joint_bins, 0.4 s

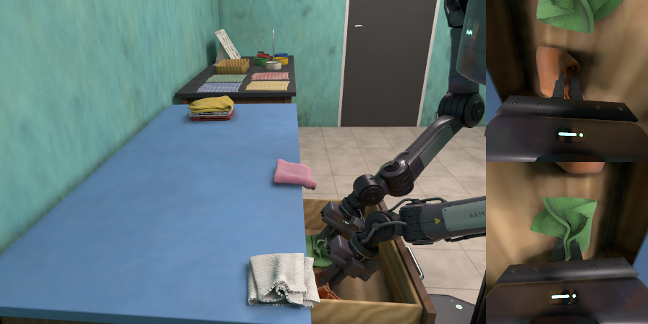R joints -6 -7 -35 66 30 -32 -81, 433 -14 643, 54 0 -84, 84 0 54, 11. L joints 1 26 -52 79 16 -38 -44, 436 144 643, 56 -1 -83, -83 1 -56, 9. Torso joints 784. Base. Camera 534 850 1285, 12 -91 -41, -99 -11 -4

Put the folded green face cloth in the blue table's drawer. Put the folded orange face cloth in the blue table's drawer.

133 126 126 119 129 139 131 14 131 126 125 120 137 140 126 9 128 128 128 128
